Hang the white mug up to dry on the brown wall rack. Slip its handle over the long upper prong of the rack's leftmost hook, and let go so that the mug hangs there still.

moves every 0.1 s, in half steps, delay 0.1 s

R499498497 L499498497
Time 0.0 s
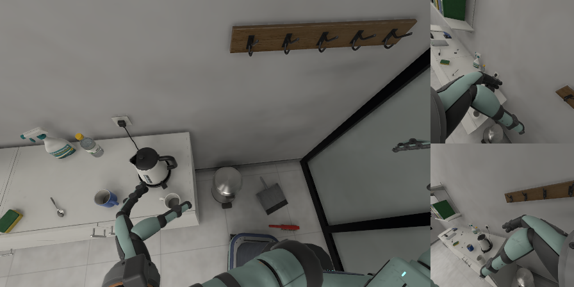C564 R619606289417547469467504594081t513490603i518589604m503590605e703646264 L482591268551542575586465462081t513510603i518411604m503411605e540604239

Lt500501500i500498500
Lt500507497i500492496m500495498
Lt500513493i500486493m500489494
Lt499517489i500482487m500483488
Lt499514489m500487490
Lt499509492i500491492m500491493
Li500495495m500494495
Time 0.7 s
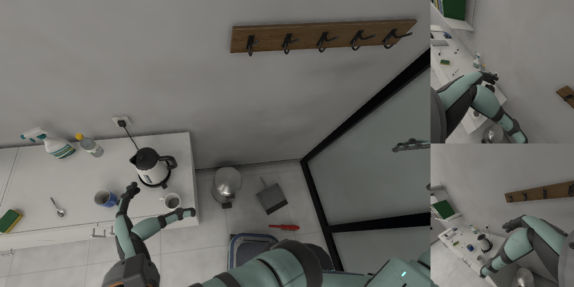C564 R619606289417547469467504594081t513490603i518589604m503590605e703646265 L481591268551542575586465462081t512527593i518395594m503395595e540604239

Lm500496497
Lt501500499i500501501m500499500
L500506500501504503500t501495505i500507506m500507506
L501518506501508510500t501490508i500512509m500512509
L502532516501514517500t500489509i500509507m500511508
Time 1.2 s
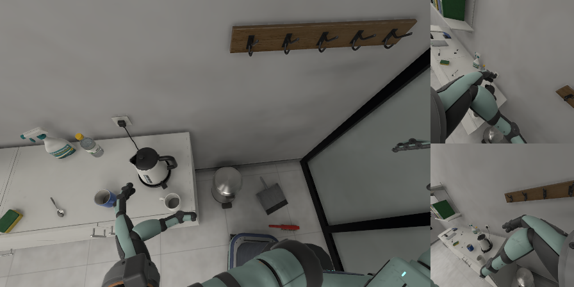C564 R619606289417547469467504594081t513490603i518589604m503590605e703646265 L481592268551543575585466461081t512530590i518392592m503391593e540604239

L502548523500520522500i500506504m500506504
L502564530497526527500t500498502i500502501m500501500
L503578535494532534500t500495501i500509503m500505501
L502588537492538538500t500503498i500501501m500501501
L505594537492540538500t500499500i500498499m500499500
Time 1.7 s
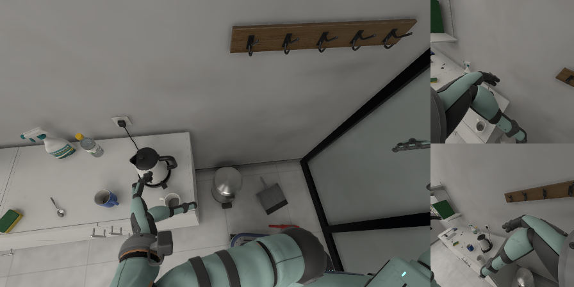C564 R619606289417547469467504594081t513490603i518589604m503590605e703646265 L482608275554556563581485443081t512519599i518404599m503402600e544606245

L506596535490542537500t500493503i500502501m500502501e503512528
L506598535486544536500t500499501i500499500m500499500e497512527
L505600532484546535500t500496501i500503501m500502500e492508519
L505600529483548534500t500503498i500498499m500498499
L504600524481550533500
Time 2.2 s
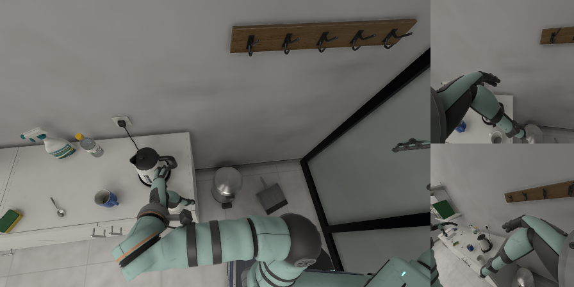C564 R619606289417547469467504594081t513490603i518589604m503590605e703646264 L484636285551579533554501416081t512516600i518405600m503403601e544608251

L503602521482552531500
L501602520481554528500e476512522
L498600518481556528500e475514524
L496600514482556527500e474520533
L494598513481556526500e476526537
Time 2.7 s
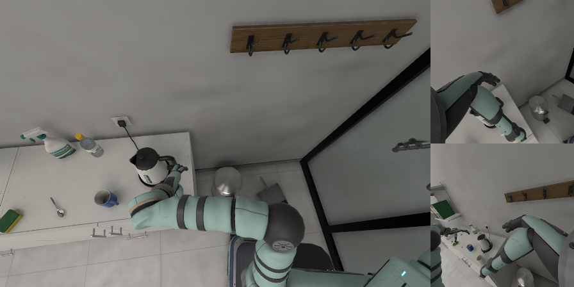C564 R619606289417547469467504594081t513490603i518589604m503590605e703646264 L484666291533594495505493400081t512518599i518403600m503402600e538611258

L491598511479556525500e475530541
L487596508480556523500
L486590507481558521500
L484588506479558517500
L482582505478558515500
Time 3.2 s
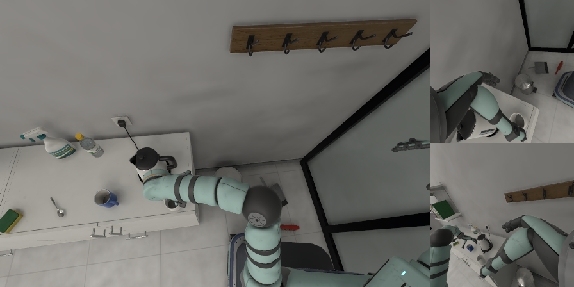C564 R619606289417547469467504594081t513490603i518589604m503590605e703646264 L480694293501595468457471415081t512518599i518403600m503402600e531620269

L481578504477558514500e477548542
L481574504475558510500e485554545
L482566505474556507500e502574559
L482562505471556507500e521590566
L485558505470556506500e530600563
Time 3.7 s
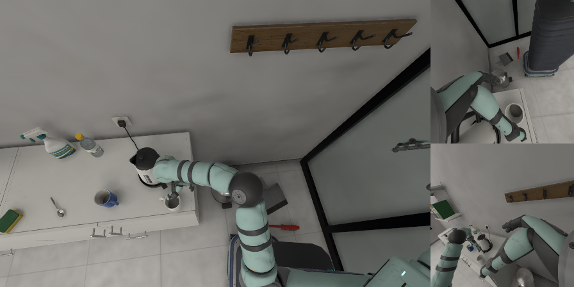C564 R619606289417547469467504594081t513490603i518589604m503590605e703646264 L473715295469584455424450458081t512518599i518403600m503402600e527635283

L488552504471556505500e537600553
L490550501470556502500e544602543
R502496494 L493546500467556502500e544604536
L494542498466554501500e544600524
L495538497467554500500e542596516
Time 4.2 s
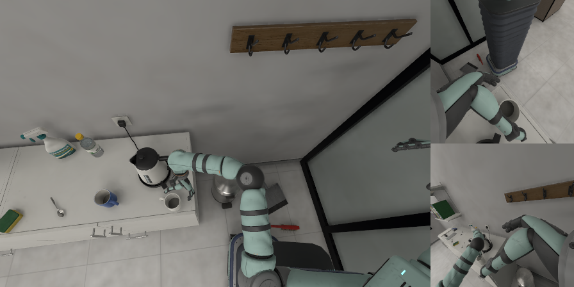C564 R619606289417547469467504594081t513490603i518589604m503590605e704645264 L469730296442568456420444519081t512518599i518403600m503402600e537663296

L497536498467554500500e543580507
L498534499465554499500
L499534497466554497500
L501532496466554497500
L502530494466554497500
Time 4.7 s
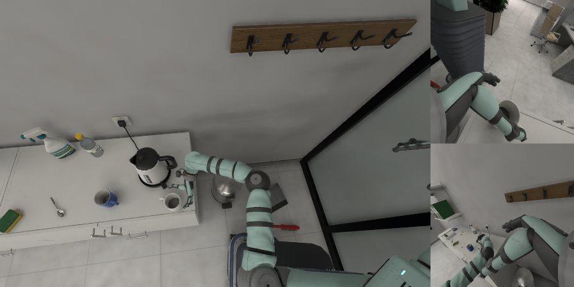C564 R619606289417547469467504594081t513490603i518589604m503590605e703646264 L467741297423557471443461572081t512518599i518403600m503402600e548683298

L502528494467554495500
L500524493468550494500
L500522493472544491500
L500518493477538492500e524508492
L499514494482528495500e515498495
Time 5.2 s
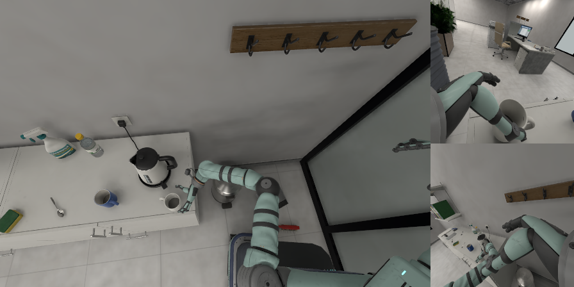C564 R619606289417547469467504594081t513490603i518589604m503590605e703646264 L467749296418556493484489598081t512518599i518403600m503402600e560693295

L501508496488520497500e508496498
L499504497495512497500e506496499
hold
L499498497500500500500
hold
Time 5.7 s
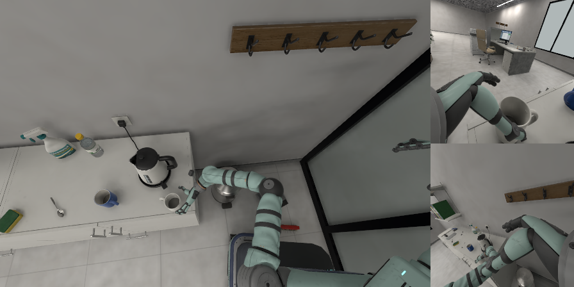C564 R619606289417547469467504594081t513490603i518589604m503590605e703646264 L467751296419559501502500600081t512518599i518403600m503402600e562692294

hold
hold
hold
L499496494
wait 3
L496508499
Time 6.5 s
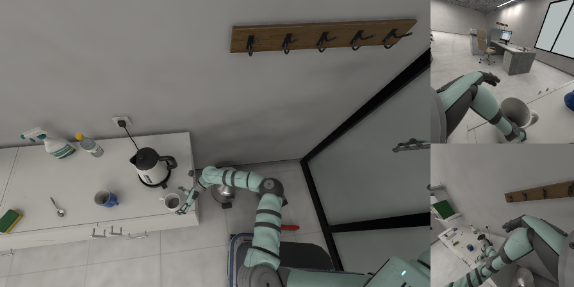C564 R619606289417547469467504594081t513490603i518589604m503590605e703646264 L467751295419559501501500600081t512518599i518403600m503402600e562692294

L488520500
L481532500
L476542501498498499500
L476542501
L477538499
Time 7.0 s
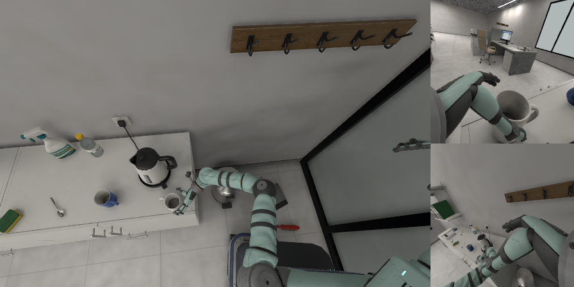C564 R619606289417547469467504594081t513490603i518589604m503590605e703646264 L463760296419559500500501600081t512518599i518403600m503402600e557698295

L482528498
L489518498
L494508498
hold
hold
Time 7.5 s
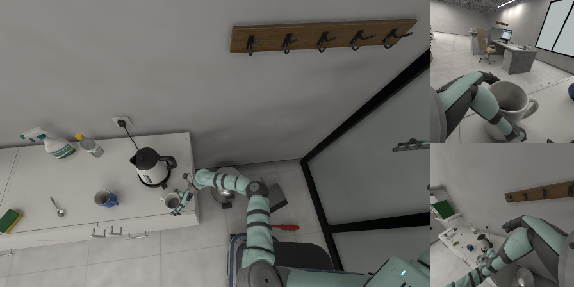C564 R619606289417547469467504594081t513490603i518589604m503590605e703646264 L459766296419559500500501600081t512518599i518403600m503402600e552704294

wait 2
Lt500499501i500501501m500502502
Lt500493505i500507505m500508505
Lt500490506i500511506m500512505
Lt500490504i500513504m500513503
Lt500488502i500512502m500512501
Lt500498501i500499500m500501500
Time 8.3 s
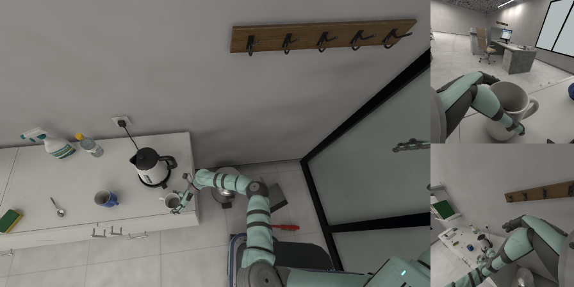C564 R619606289417547469467504594081t513490603i518589604m503590605e703646264 L459766296419559500500501600081t512511603i518412605m503413605e552704294

Lt500489503i500503502m500502501
Lt500478503i500513503m500506500
Lt501467502i499523504m500510500
Li498524504
L499498497m500509500
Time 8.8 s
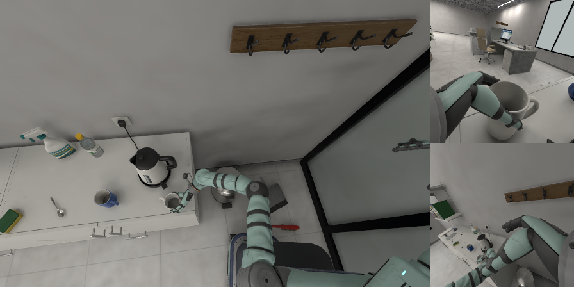C564 R619606289417547469467504594081t513490603i518589604m503590605e703646264 L459766296419559500500501600075t512504605i519414605m503418606e552704294

hold
Li498521503
L499498497
R498488496e499492497 L499490497e502498497
R499474494e501476496 L499474497e505492489
R500458493e501460491 L499458497502500501500e505484484
R501448491e498452492 L501446498t504470502e508476484
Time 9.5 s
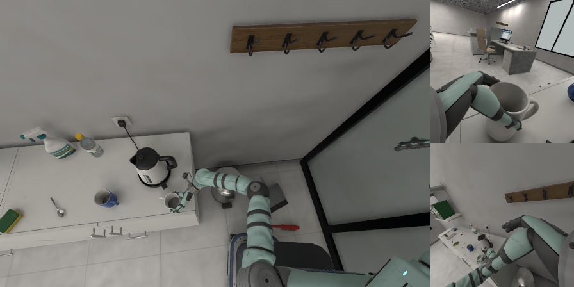C564 R619603289417547469467504594081t513490603i518589604m503590605e703643264 L459764296419559500500501600075t511505605i517416606m503419606e553703293

R502446494e494452494 L502444497t505467500i500522501m501512499e509474487
R501456498e498458496 L501452498e503474488
R500462500e499462497 L501458498e500476488
R500462500e501462498 L500460500e500476488
R500460500e501462498 L499460497e500476488
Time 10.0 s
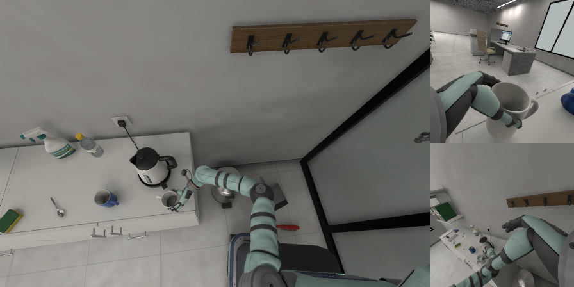C564 R619590288417547469467504594081t513490603i518589604m503590605e703630262 L459750296419559500500500600072t512503605i518418606m503420606e554695290

R501460498e501462498 L499458497e500476488
R501460496e501462498 L502458497e500478488
R501462496e503462499 L502460497e500480488
R501472498e507470500 L501470496e497486486
R501486498e506484499 L501484498e497502486
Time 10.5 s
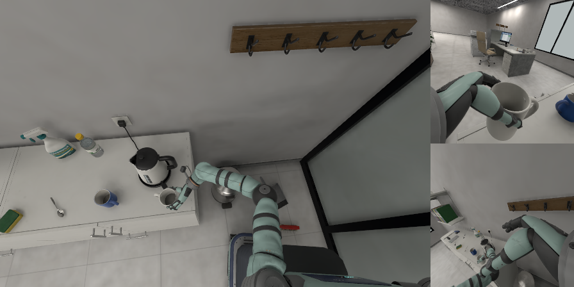C564 R619580288417547469467504594081t513490603i518589604m503590605e703619261 L459740296419559500500500600072t512503605i518418606m503420606e555689287

Le498510492
R501500498
Lt502468500i499520502
hold
hold
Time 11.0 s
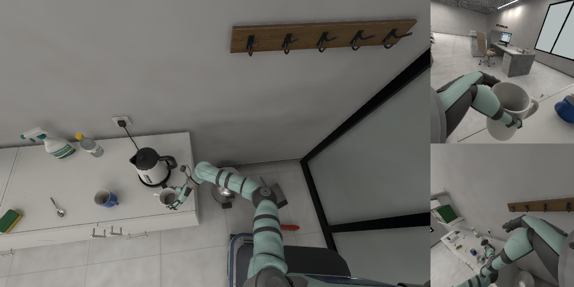C564 R619579289417547469467504594081t513490603i518589604m503590605e704617260 L459739296419559500500500600072t512503605i518418606m503420606e554690285

Le500522488
L499492497e499550473
Le494562462
Le487562458
Le478560457
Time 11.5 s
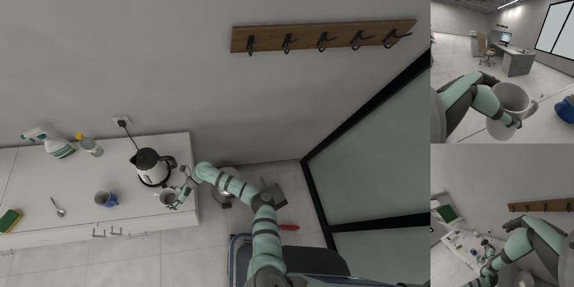C564 R619578289417547469467504594081t513490603i518589604m503590605e704617260 L459738296419559500500500600072t512503605i517418606m503420606e554698280

Le472558455
Le465554455
Le457548455
Le452542457
Le445536459
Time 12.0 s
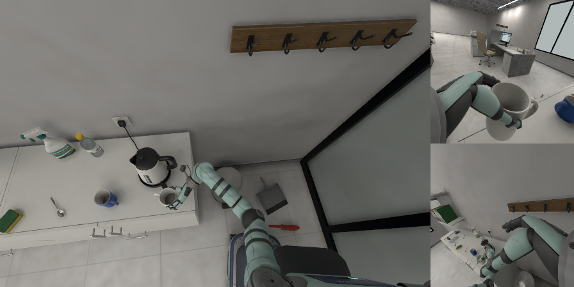C564 R619578289417547469467504594081t513490603i518589604m503590605e704617260 L459738296419559500500501600072t512503605i517418606m503420606e546713267

L499494497e440530461
L499494497e434524462
L498492499503502499500e440516468
L497482501504504498500e464508481
L498466503507508497500e486502493
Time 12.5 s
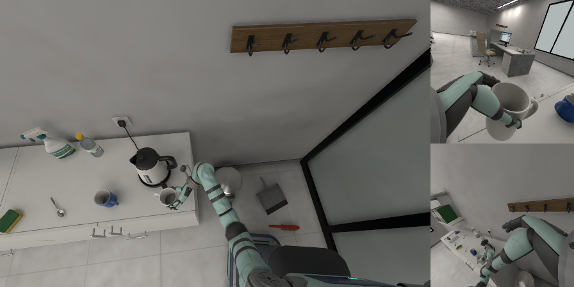C564 R619578289417547469467504594081t513490603i518589604m503590605e704617260 L459739296419559501501500600072t512503605i517418606m503420606e531721256

L501454510509514497500e499502497
L502442516512518496500e502500501
L502430518516522494500
L502422523517526492500t503469500m500512500
L503420528519528493500
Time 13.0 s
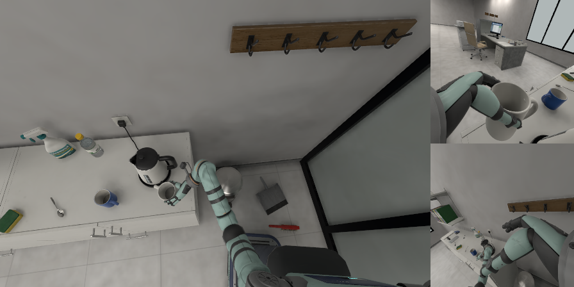C564 R619578289417547469467504594081t513490603i518589604m503590605e704617261 L459727301424562518515490598072t512503605i517418606m503420606e529722255

L504420534520530494500
L506420538521530497500
L509424542520532499500
L509426544519532500500e478482519
L510428547519532500500e474480519
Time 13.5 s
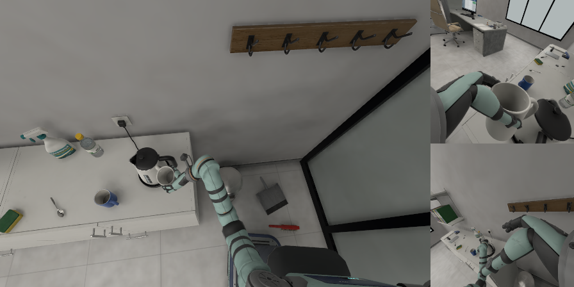C564 R619578289417547469467504594081t513490603i518589604m503590605e704617261 L461706312437560550541471586072t512503605i517418606m503420606e528718260

L513430549519534500500e484478525
L515432553516534501500e491476528
L518432557515534503500e489474528
L521430559514534504500
L524432559514534504500
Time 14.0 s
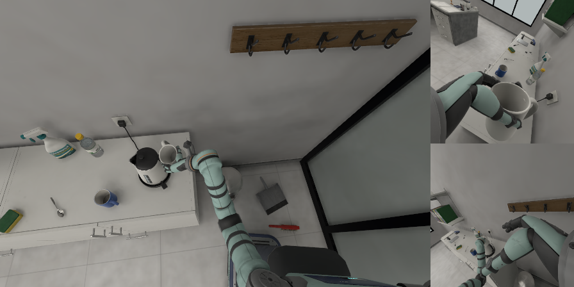C564 R619578289417547469467504594081t513490603i518589604m503590605e704617260 L465688328457550575566460564072t511503605i517418606m503420606e524712267

L528432559512536503500
L534430558511536502500
L538428556511536502500
L541426553512536500500
L546426550510536499500
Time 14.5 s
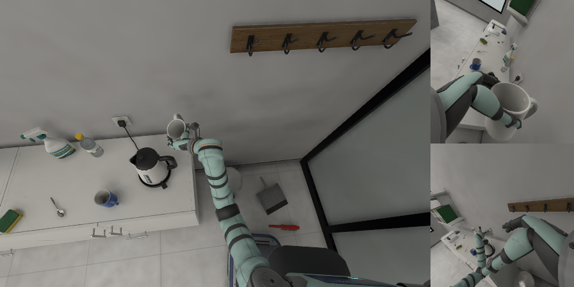C564 R619578289417547469467504594081t513490603i518589604m503590605e704617260 L474670346484540590584457534072t511503605i517418606m503420606e521702276

L551426546507538500500
L556426542509538501500
L558426536510536499500
L560426532510536499500
L563428527509536501500t504470501i500520502m501513500
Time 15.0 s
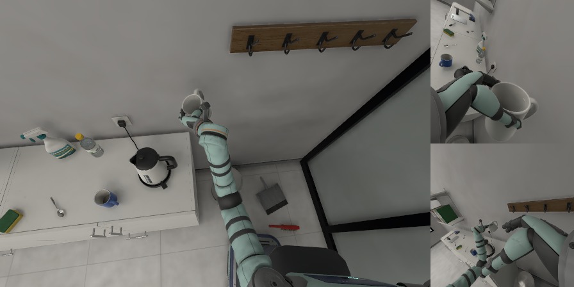C564 R619578289417547469467504594081t513490603i518589604m503590605e704617260 L489650359516533593590456500072t511503605i517418606m503420606e522689285

L567430522509536501500
L567430518509538501500
L567432515509538501500
L566434512509536501500
L567436511511536502500
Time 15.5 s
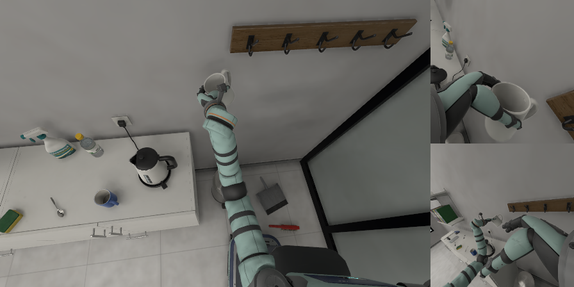C564 R619578289417547469467504594081t513490603i518589604m503590605e704617260 L508632366546527584585459466072t511504605i518418606m503420606e525676290

L564440508509534504500
L559446508508532503500e532454514
L552454505506526502500e537456512
L541462503504522501500e529466507
L531472501503516502500e514474504
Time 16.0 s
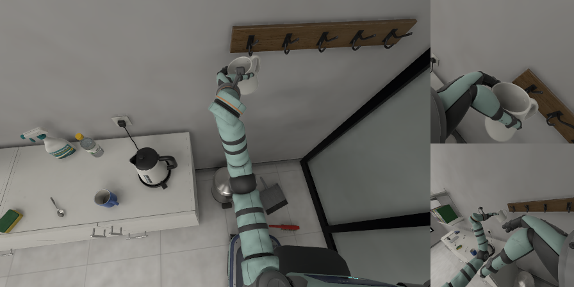C564 R619578289417547469467504594081t513490603i518589604m503590605e704617260 L525617369569523568572465440072t511504605i518418606m503420606e532664294

L518480498502510501500
L507488497t505470501i499518502
hold
L498496496501500498500
hold
